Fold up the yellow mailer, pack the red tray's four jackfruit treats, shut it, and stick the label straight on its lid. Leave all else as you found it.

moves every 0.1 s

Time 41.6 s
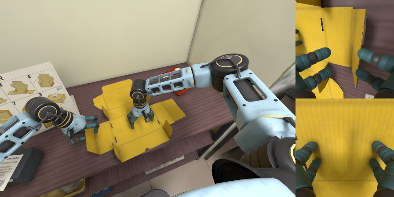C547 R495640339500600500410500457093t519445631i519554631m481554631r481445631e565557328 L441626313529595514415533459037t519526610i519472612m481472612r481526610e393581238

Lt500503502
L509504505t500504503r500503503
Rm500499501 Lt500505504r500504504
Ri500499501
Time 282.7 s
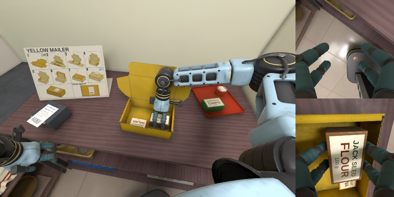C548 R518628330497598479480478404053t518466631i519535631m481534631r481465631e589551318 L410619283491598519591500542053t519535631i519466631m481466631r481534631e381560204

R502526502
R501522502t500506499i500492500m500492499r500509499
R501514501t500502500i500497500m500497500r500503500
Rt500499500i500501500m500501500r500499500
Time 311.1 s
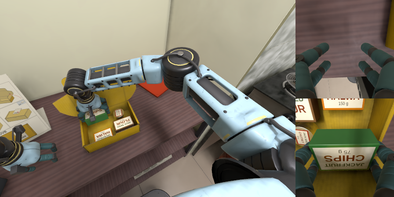C548 R443616332487597520410498456093t519445632i519554633m481552633r481446632e526549320 L410619283491598519591500542053t519535631i519466631m481466631r481534631e381560204

hold
R502499500
R502499501
hold
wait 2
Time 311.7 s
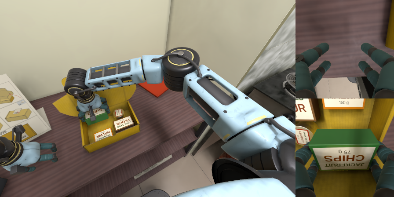C548 R443616333487597520410497456093t519445632i519554633m481552633r481446632e526549320 L410619283491598519591500542053t519535631i519466631m481466631r481534631e381560204

R503504498
R504510496
R504517496
R502522497
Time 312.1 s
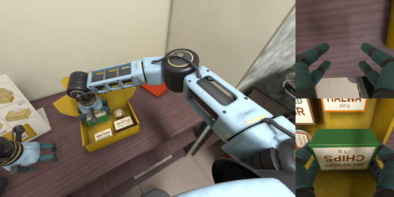C548 R444618332487597521410497456093t519445632i519554633m481552633r481446632e526550320 L410619283491598519591500542053t519535631i519466631m481466631r481534631e381560204

R501525499
R500526501
R500527501
R501526502
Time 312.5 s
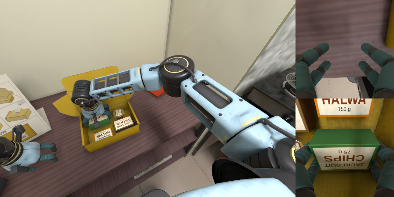C548 R444628332487597520410498456093t519445632i519554633m481552633r481446632e525555319 L410619283491598519591500542053t519535631i519466631m481466631r481534631e381560204

R501524501
R500519501t500503501i500495501m500493501r500510502
R500513500t500501500i500498500m500498500r500503500
Rt500499500i500501500m500501500r500499500
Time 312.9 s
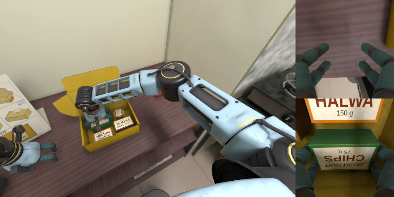C548 R443634333487597520410498456094t519445632i519555632m481553632r481445632e524558318 L410619283491598519591500542053t519535631i519466631m481466631r481534631e381560204

Rt500497500i500503500m500503500r500497500
Rt500496501i500504501m500504501r500496501
hold
Rt500498500r500498500
hold
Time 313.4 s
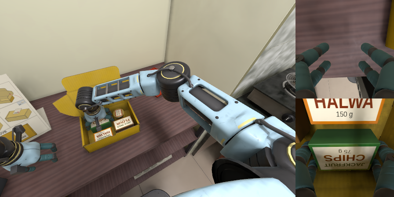C548 R443634333487597520410497456104t519440633i519560633m481558633r481441632e524559318 L410619283491598519591500542053t519535631i519466631m481466631r481534631e381560204

hold
Ri500499500
hold
hold
Ri500499500
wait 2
R501492500 L504489510500504497500
R501484500 L507479522500508493500
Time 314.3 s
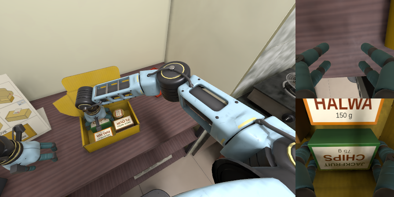C548 R443634333487597521410498456103t519439632i519559633m481558633r481441632e524559319 L410617284493598519591499541053t519535631i519466631m481466631r481534631e381560205

R501478500 L511465537500513489500
R502474500i500501500m500502499r500498500 L514458546499516486500
R504465499t500499499i500503499m500504498r500497499 L515452551499518484500
R508457500500499500500t500498499m500505498r500497499 L514451554498519483500
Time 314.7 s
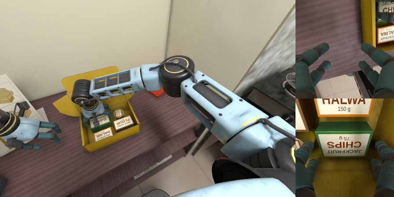C548 R443626333487597521410497456104t519439632i519560633m481559633r481439632e525555319 L414607296508598518595487527053t519535631i519466631m481466631r481534631e381559216

R514456500500493499500i500503499 L509452557498519483500
R518462501500486498500t500504499i500497499m500497499r500504499 L502456559497519483500
R521472502500480497500t500511500i500491499m500489500r500511500 L492461562496519484500
R520480502501477496500t500511500i500490499r500511500 L484468562496519485500
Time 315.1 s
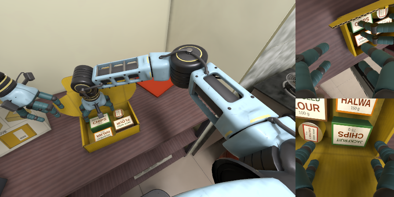C548 R448613333486597519418499443095t519445631i519556632m481556632r481444631e531548322 L414591317532594508594467506053t519535631i519466631m481466631r481534631e387556236

R519486502501477496500t500511500i500490500m500489500r500511500 L481476554496516487500
R518490501501478496500t500511500i500489500m500490500r500511500 L482483544497513490500
R517491500501478497500t500511500i500489500m500490500r500511500e516493504 L487488531498509493500
R518491500501477497500t500511500i500489500m500490500r500511500 L492492517499505497500
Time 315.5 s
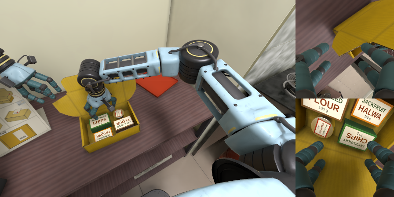C548 R454610334485597517435503424070t519458631i519544632m481545632r481456631e538546323 L409585331545589499589455493053t519535631i519466631m481466631r481534631e402550257

R519491500501475496500t500505500i500489500m500490500r500511500 L497496506
R521492501502474496500t500504500i500496500m500496500r500504500
R520491501502474496500t500504500i500496500m500496500r500505500
R521491501502474497500t500502499i500498499
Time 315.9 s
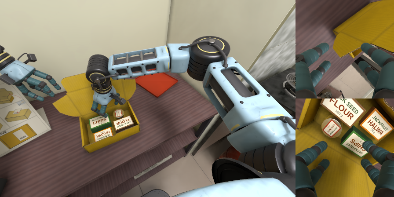C548 R460607334485598514459507409058t519464631i519538632m481538632r481463631e544544325 L408585333545589498589455493053t519535631i519466631m481466631r481534631e407548261

R521491501503474497500t500510498i500484497m500484497r500516497
R521492501503474497500t500502499i500497499m500498499r500503499
R521492501503473497500t500499500m500499500r500499500
R521491501503473497500t500496501i500505501
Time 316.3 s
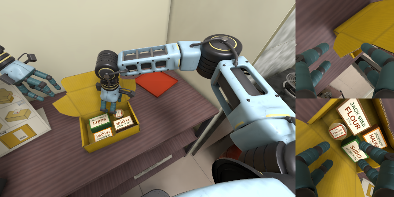C548 R466605335484598513487511401049t519467630i519532630m481533631r481468631e551543325 L408585333545589498589455493053t519535631i519466631m481466631r481534631e407548261

R521491501504473497500
R521491501504474498500m500501500
R521491501504474498500
R521491501504474498500
